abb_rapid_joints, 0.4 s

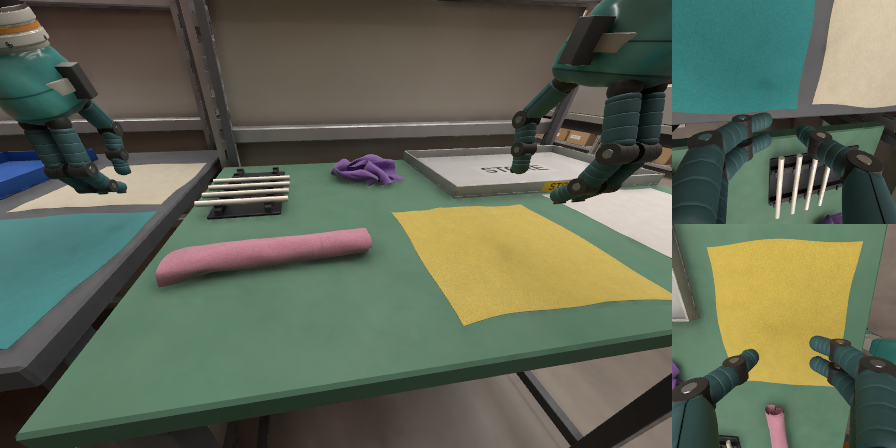R joints 103 82 -98 118 96 -69 -126, 417 -283 110, 9 0 -100, -100 -1 -9, 50, tips 0 -34 145, 12 33 147, -12 34 147. L joints 94 65 -90 95 -96 64 54, 560 246 86, 30 0 -95, 95 1 30, 24, tips 0 21 145, 12 -20 147, -12 -20 146. Torso joints 483. Base. Head -9 31. Camera 197 -12 201, 84 -13 -52, -15 -99 0
T_ROB_R: MoveAbsJ [102.9,82.4,-98.3,117.9,96.1,-68.8,-126.2], vmax, fine, tool0;
T_ROB_R: g_MoveTo 50.1;
T_ROB_R: Set_thumb [0.0,-33.9,145.4];
T_ROB_R: Set_index [11.5,33.1,146.8];
T_ROB_R: Set_middle [-11.5,33.6,147.0];
T_ROB_L: MoveAbsJ [93.9,64.8,-89.5,95.0,-95.7,64.1,53.9], vmax, fine, tool0;
T_ROB_L: g_MoveTo 23.8;
T_ROB_L: Set_thumb [0.0,21.0,145.5];
T_ROB_L: Set_index [11.5,-19.7,146.6];
T_ROB_L: Set_middle [-11.5,-20.0,146.5];
Set_torso [483.0];
Set_base [0.0,0.0,0.0];
Set_head [-8.5,31.4];

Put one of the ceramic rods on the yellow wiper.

T_ROB_R: Set_thumb [0.0,-34.2,145.4];
T_ROB_R: Set_index [11.5,32.8,146.8];
T_ROB_R: Set_middle [-11.5,33.9,146.4];
T_ROB_L: MoveAbsJ [93.9,64.7,-89.5,95.0,-95.8,64.1,53.9], vmax, fine, tool0;
T_ROB_L: Set_thumb [0.0,20.7,145.7];
T_ROB_L: Set_index [11.5,-20.1,146.7];
T_ROB_L: Set_middle [-11.5,-20.3,146.6];
Set_base [0.0,-33.5,0.0];
